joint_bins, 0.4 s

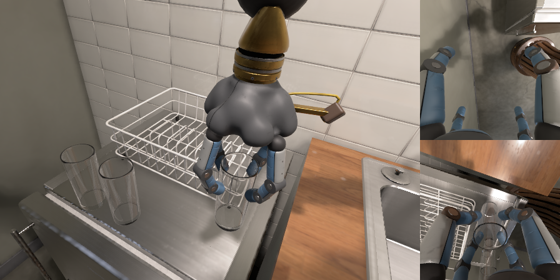R joints 85 82 -143 131 43 -60 -44, 327 -385 1035, 0 0 -100, -30 95 0, 56, tips 0 -39 178, 39 0 179, 0 37 178, -36 0 178. L joints -39 80 109 114 -73 -77 12, 571 373 1170, 0 0 -100, 0 -100 0, 195, tips 0 110 179, 110 0 179, 0 -110 179, -110 0 179. Torso joints 670. Camera 75 -241 1309, 77 -27 -58, -29 -95 7

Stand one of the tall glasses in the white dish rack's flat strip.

131 140 138 143 139 123 128 53 128 128 128 128 128 128 128 128 128 128 128 128 128 128 128 128 128 128 128 255 128 128 128 128 128 128 128 128 128 128 128 128 127
